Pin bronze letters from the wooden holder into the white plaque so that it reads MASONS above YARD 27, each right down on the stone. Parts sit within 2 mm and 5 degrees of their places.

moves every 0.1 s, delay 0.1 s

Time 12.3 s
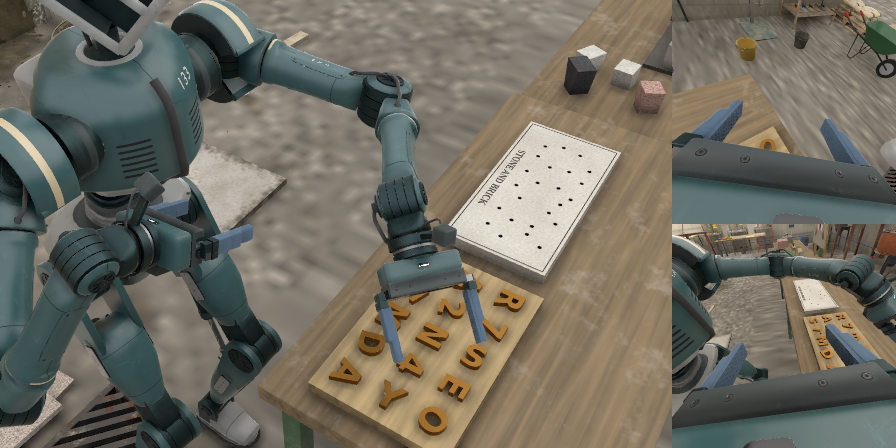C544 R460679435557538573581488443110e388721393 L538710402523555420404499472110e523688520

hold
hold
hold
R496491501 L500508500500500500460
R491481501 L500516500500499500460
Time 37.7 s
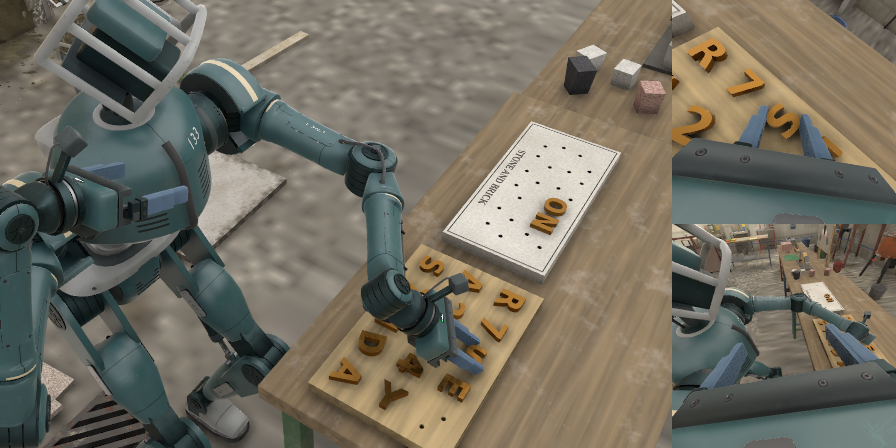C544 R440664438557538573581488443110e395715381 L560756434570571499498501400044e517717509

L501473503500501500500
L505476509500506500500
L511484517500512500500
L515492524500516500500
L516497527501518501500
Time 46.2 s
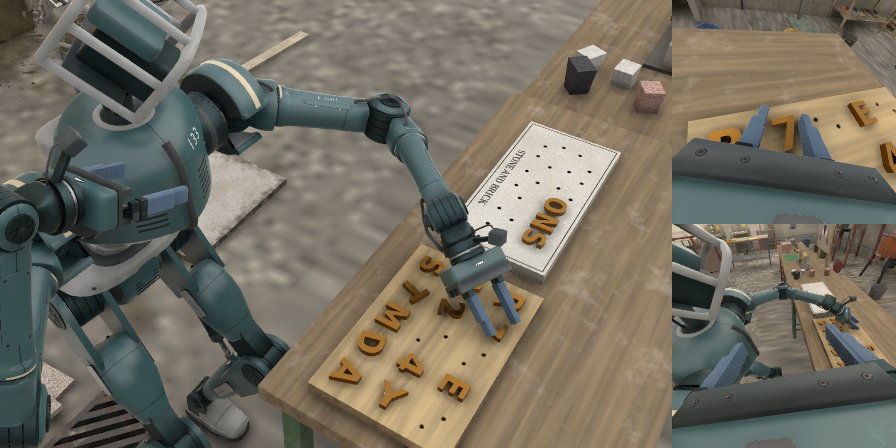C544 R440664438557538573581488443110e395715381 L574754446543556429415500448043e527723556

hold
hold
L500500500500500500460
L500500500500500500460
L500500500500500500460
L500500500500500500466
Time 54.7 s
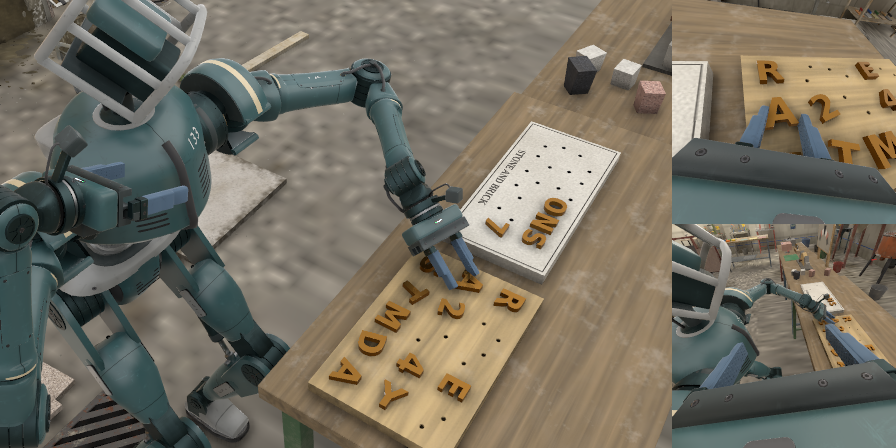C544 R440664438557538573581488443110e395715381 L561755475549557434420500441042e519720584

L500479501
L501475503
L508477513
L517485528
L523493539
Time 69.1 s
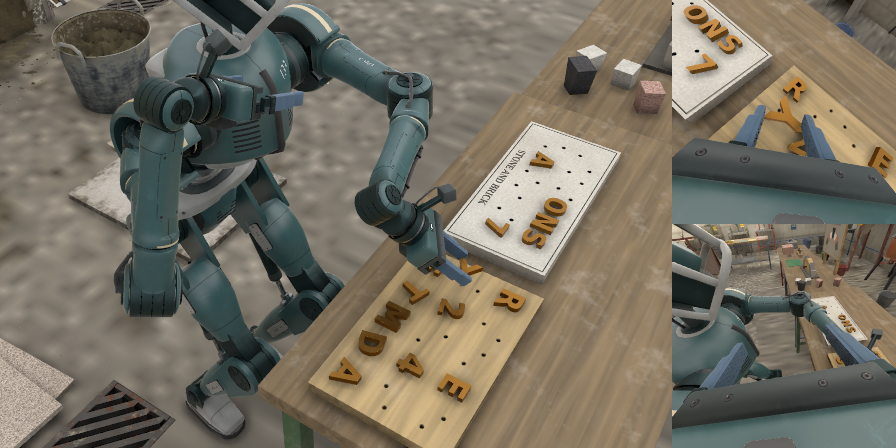C544 R476664492557538573581488443110e431715436 L558742470570571499498501400051e537703543

hold
hold
hold
L505500508500504500500
L512501518500508500500
L519501529500512501500
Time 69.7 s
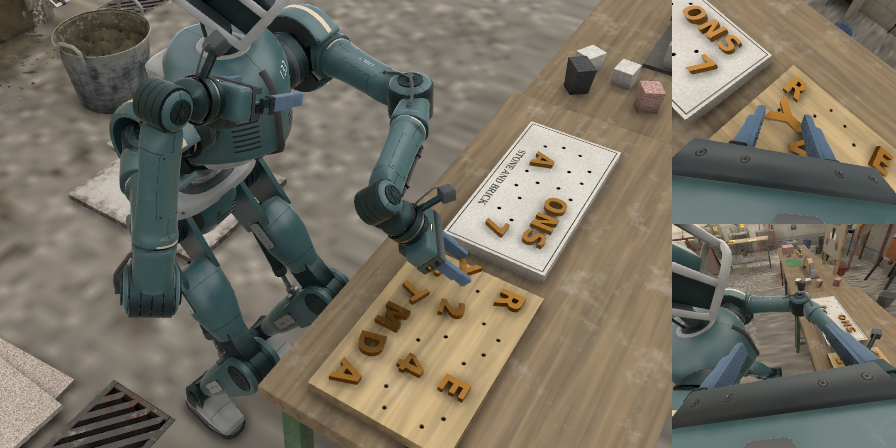C544 R476664492557538573581488443110e431715436 L559742471570571498496501400051e539702545

L523501536501515501500
L526501540501517501500
L526502542501517500500
L526501542501518500500
L526501542501518501500
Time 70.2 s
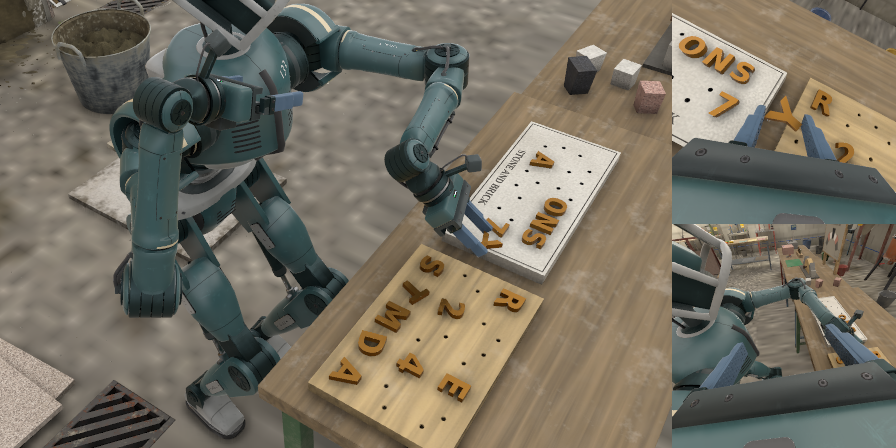C544 R476664492557538573581488443110e431715436 L572743489567571478468501405051e559702572

L526501542500518501500
L526502542500518501500
L526501542501518501500
L526501543501518501500
L526501542500518500500
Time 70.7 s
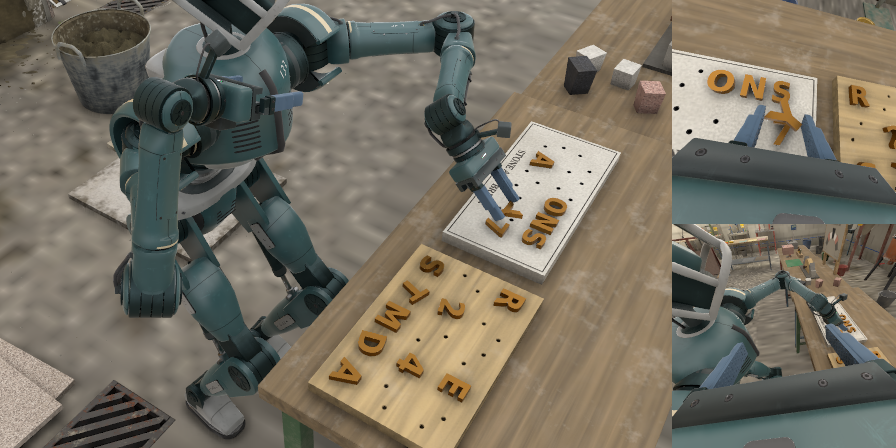C544 R476664492557538573581488443110e431715436 L586743512555572457438501421051e565704609

L526501543500518500500e483501558
L526500543500518500500
L526499542500518500500
L526500542500518500500
L526501544500519500500
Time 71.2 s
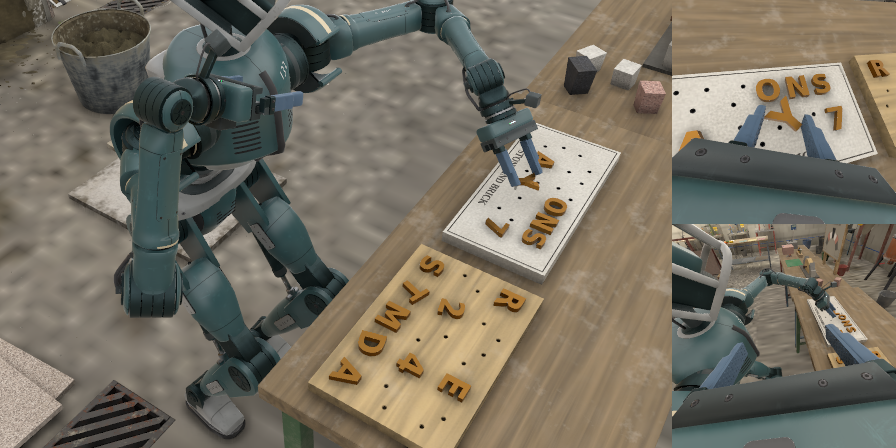C544 R476664492557538573581488443110e431715436 L600743535538572441416500446051e557706638

L525501543501519500500
L525501543501519500500
L525501543501519500500
L525500543500518500500
L523500541500518500500
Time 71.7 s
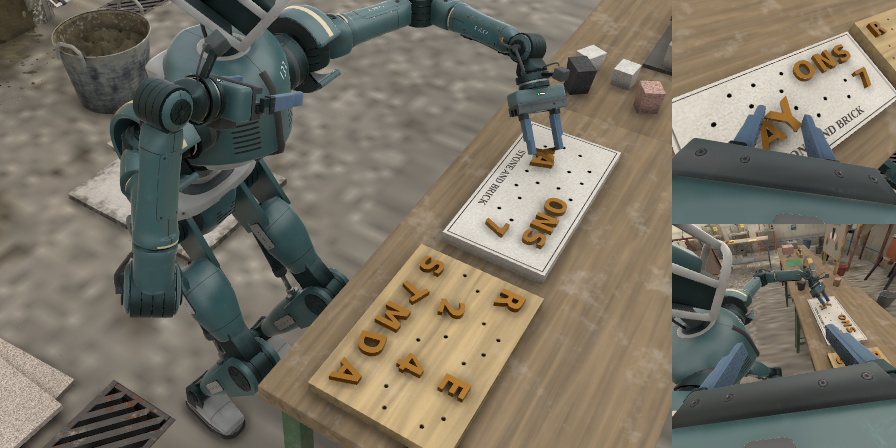C544 R476664492557538573581488443110e431715436 L614743558516572432403500477051e552709647

L521501538500516500500e509499487
L515505527500512500500e508498488
L509508515500507499500
L504507506
hold
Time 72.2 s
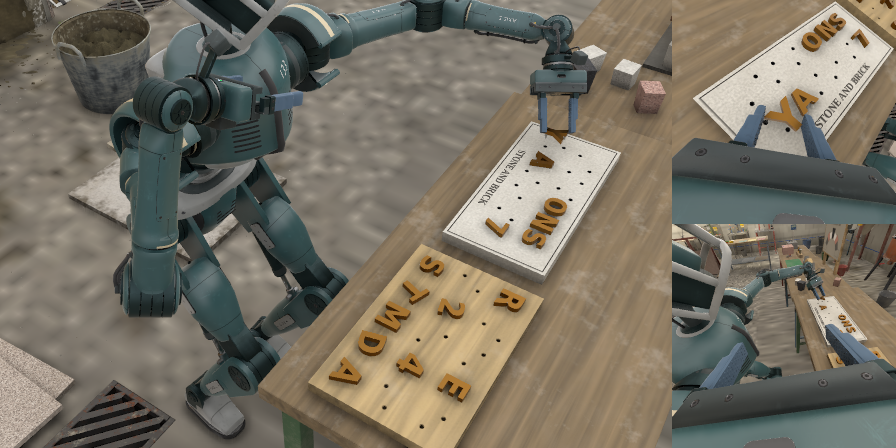C544 R476664492557538573581487443110e431715436 L623745575499571430400499501051e555709642

hold
hold
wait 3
L500501500
L501503499499501500500
L501505499
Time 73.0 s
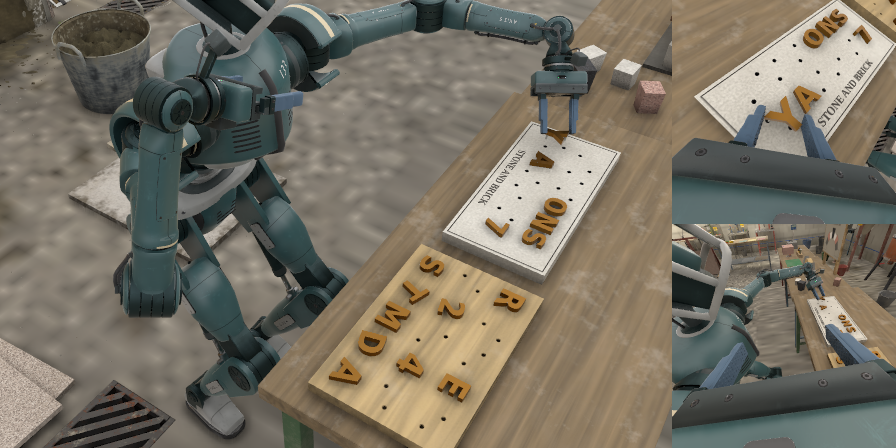C544 R476664492557538573581488443110e431715436 L624746575499571430400500501051e555709642

L501505499498500500500
L501505499498500500500
L501505500
L500505499499500500500
L500505499
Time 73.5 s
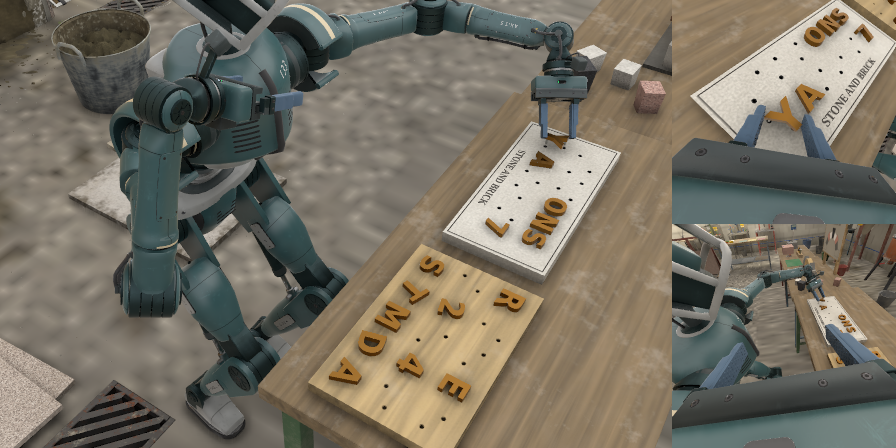C544 R476664492557538573581488443110e431715436 L624749575498569428400500502051e555710641

L500505500
L500505500
L500506500
L500506500
L500506500
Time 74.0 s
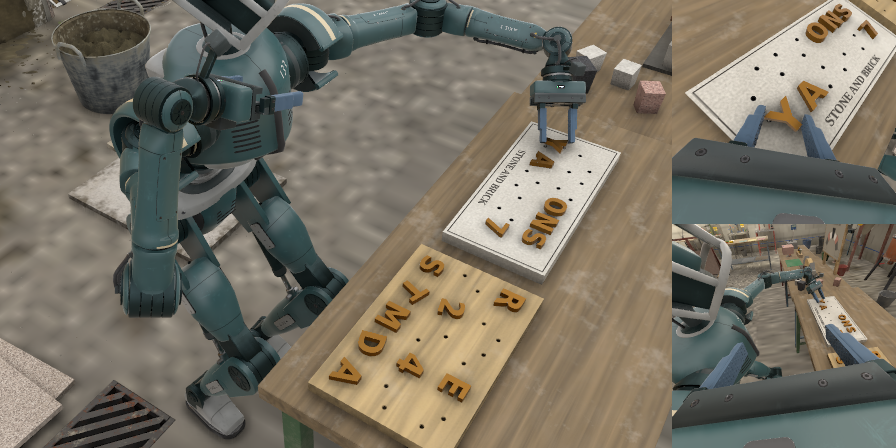C544 R476664492557538573581488443110e431715436 L624752575499569428400500502051e555711641

L500505500
L500504500
hold
hold
L500500500500500500510
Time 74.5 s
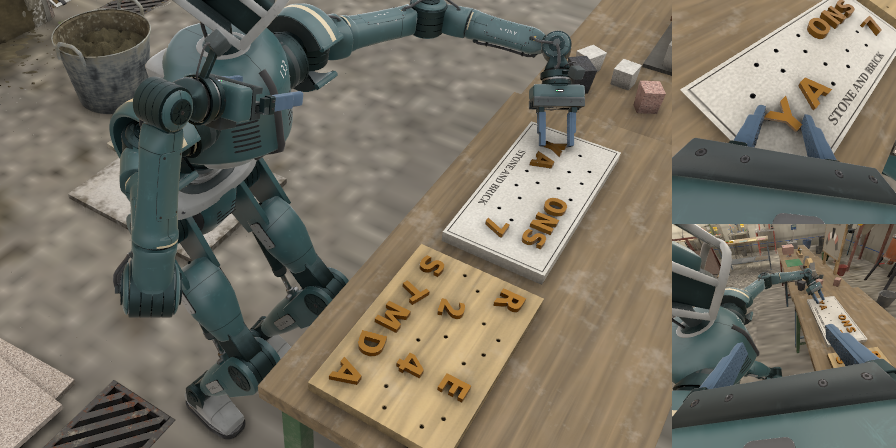C544 R476664492557538573581488443110e431715436 L624754575499569427400500502051e555712641

hold
hold
hold
L500499501
L500491500
L498483498
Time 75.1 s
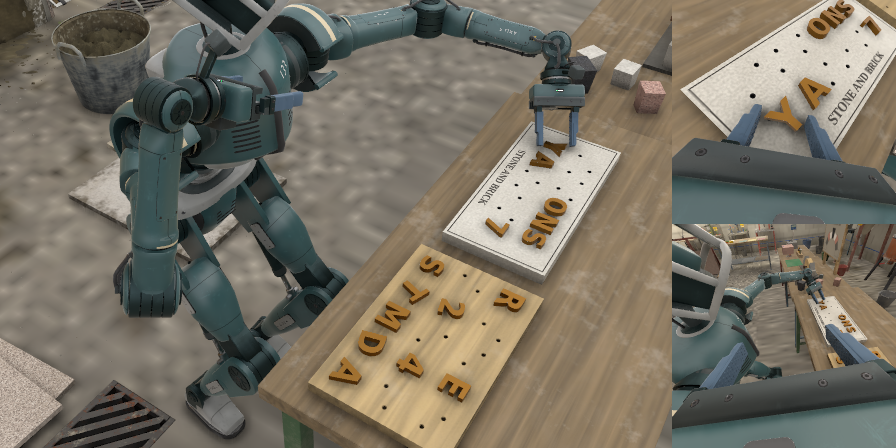C544 R476664492557538573581488443110e431715436 L624754575499569427400500502061e555712641

L491480489
L483482478
L475489467499500500500
L469496461498500500500
L466500458
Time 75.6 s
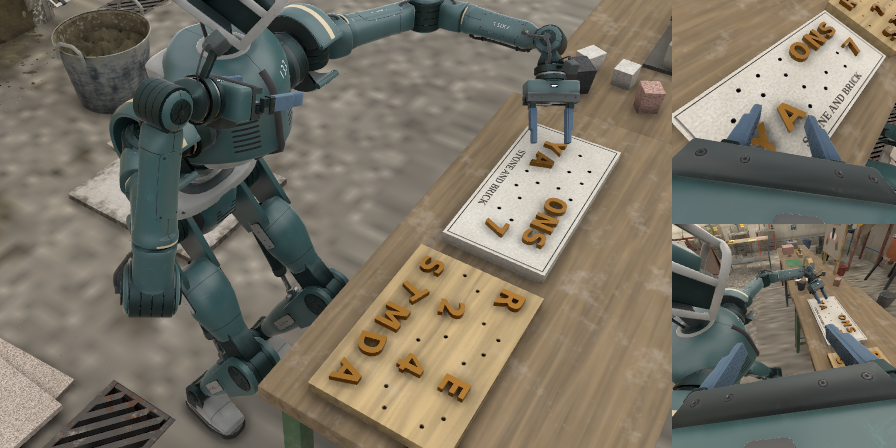C544 R476664492557538573581488443110e431715436 L616746564499568427400500502061e554710644

L466500457498500500500
L466500456498500500500
L467500458498500500500e505496494
L467499458
L466499457498500500500
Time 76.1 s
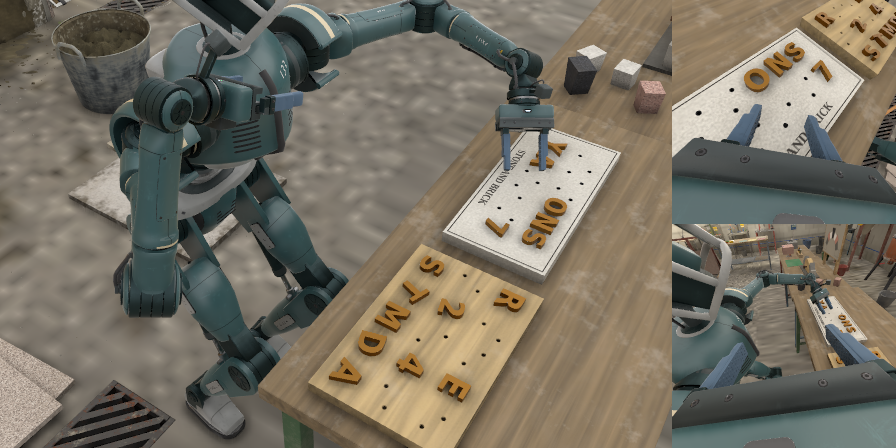C544 R476664492557538573581488443110e431715436 L598746541499566425400500501061e554710643

L466500457
L466500457498500500500
L467499457
L467500458498500500500
L466499457
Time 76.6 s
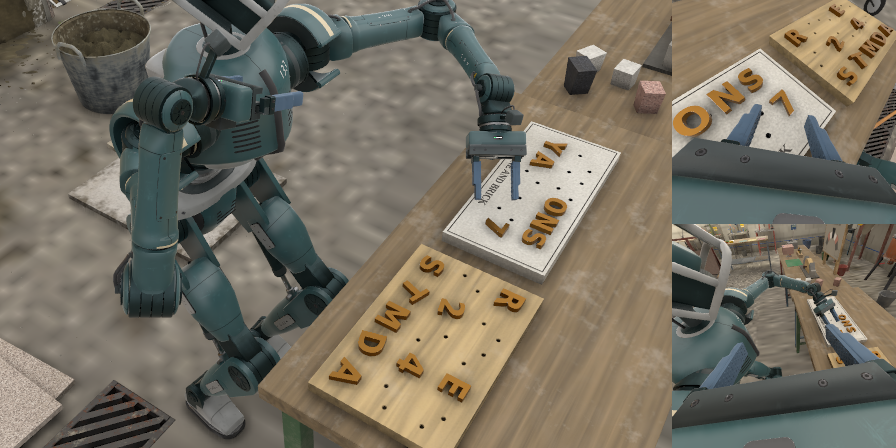C544 R476664492557538573581488443110e431715436 L580745518499564423400500501061e559709633

L467500458499499500500e511493466
L467499457498499500500e510492462
L467500458e508493461
L467500458
L467499457498500500500
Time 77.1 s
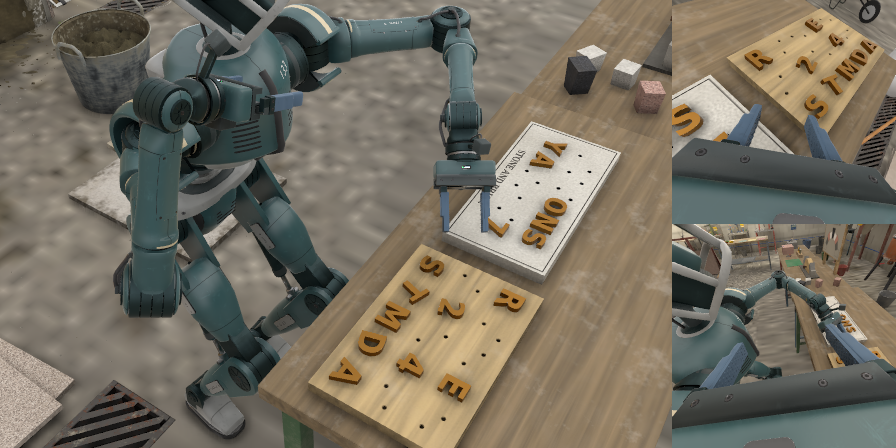C544 R476664492557538573581488443110e431715436 L562745495500562422400500501061e564706615

L467499457
L467500457498499500500
L467500457e496502453
L467500457498500500500e492501452
L467499457498500500500
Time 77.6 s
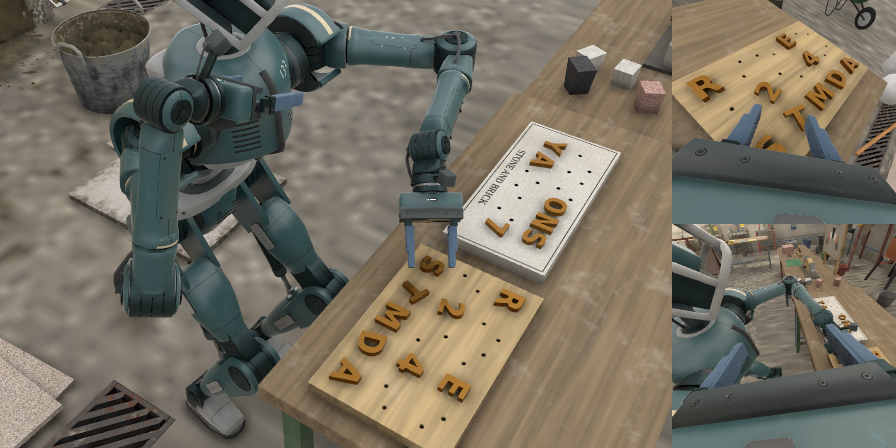C544 R476664492557538573581488443110e431715436 L544745472500560420400500500061e564707590

L468500457
L467498457498500500500
L467500457e479502455
L467499457498499499500e475502457
L467499457498499499500e472502458
